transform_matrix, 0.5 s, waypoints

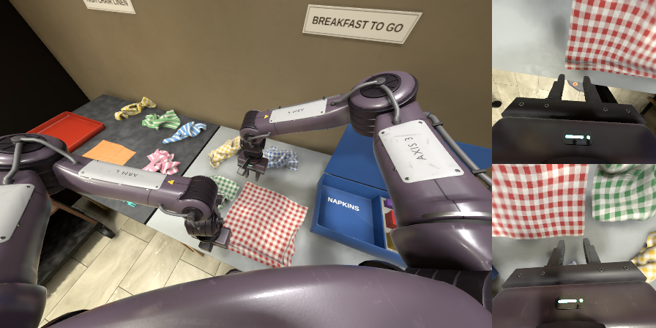R 519 -92 73, 0 0 -100, 52 86 0, 36. L 278 70 74, 0 0 -100, -42 -91 0, 36. Base. Head -8 52. Camera 131 -10 670, 61 -9 -79, -14 -99 0
right matrix: -0.856 0.516 -0.003 0.519 0.516 0.856 -0.001 -0.092 0.002 -0.003 -1.000 0.073; gripper: 0.036
left matrix: 0.907 -0.422 0.004 0.278 -0.422 -0.907 0.001 0.070 0.003 -0.003 -1.000 0.074; gripper: 0.036
base: 0.000 0.000 0.000
head: -0.139 0.906

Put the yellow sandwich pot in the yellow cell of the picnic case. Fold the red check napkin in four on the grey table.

right matrix: -0.872 0.489 0.006 0.517 0.489 0.872 -0.003 -0.089 -0.007 0.000 -1.000 0.015
left matrix: 0.940 -0.341 -0.006 0.276 -0.341 -0.940 -0.004 0.069 -0.004 0.006 -1.000 0.014
